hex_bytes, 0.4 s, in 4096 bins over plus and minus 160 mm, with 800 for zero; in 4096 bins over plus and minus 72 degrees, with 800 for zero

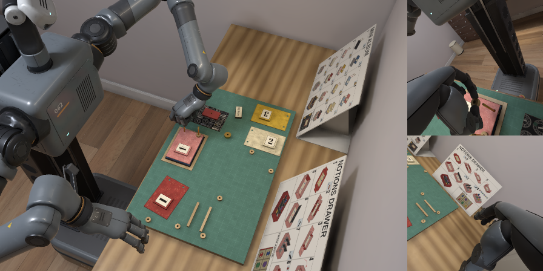R -198 900 367, 0 100 1, 99 0 -13, 96, tips 17 -13 122, 29 106 123, 6 107 125, -18 107 121. L -63 1100 863, 1 100 1, 87 -1 49, 4, tips 17 -32 107, 25 -59 109, 6 -45 64, -13 -42 57. Base. Camera 1205, 0 81 59, 100 0 0

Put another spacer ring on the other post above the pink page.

8008008008008008000008008008008008008008008008008008008007E978F84B7FD7F77FFFF8800800800800800800800800800800800800800800800
